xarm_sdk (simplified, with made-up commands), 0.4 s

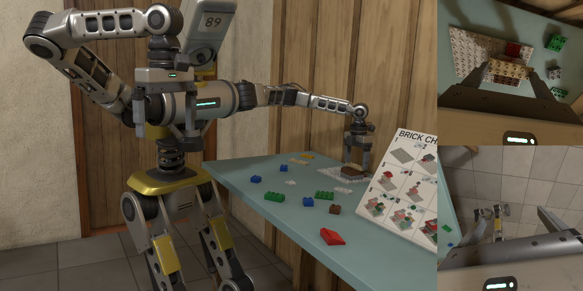R 369 -322 344, 0 0 -100, 0 -100 0, 110. L 255 658 66, 1 1 -100, 94 -33 0, 89. Base. Camera 1036 -780 497, -72 65 -23, 67 74 1
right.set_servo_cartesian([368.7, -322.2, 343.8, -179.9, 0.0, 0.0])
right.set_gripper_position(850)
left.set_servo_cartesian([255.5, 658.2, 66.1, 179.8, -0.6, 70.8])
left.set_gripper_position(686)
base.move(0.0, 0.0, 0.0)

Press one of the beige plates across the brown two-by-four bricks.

right.set_servo_cartesian([369.4, -321.1, 343.7, -179.9, 0.0, 0.0])
left.set_servo_cartesian([255.7, 658.2, 48.3, 180.1, -0.2, 70.8])
left.set_gripper_position(609)
base.move(-0.1, 0.0, 0.0)
